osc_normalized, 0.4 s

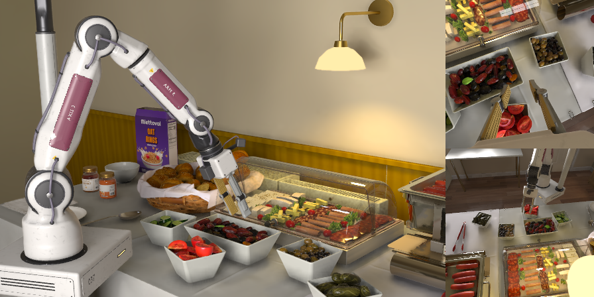R 441 267 183, 33 21 -92, 77 -62 14, 50. Camera 860 -1332 732, -27 94 -22, 96 27 -2

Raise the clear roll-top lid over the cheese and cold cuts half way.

[0.052, 0.567, -0.060, -0.023, 0.044, 0.153, 0.31]
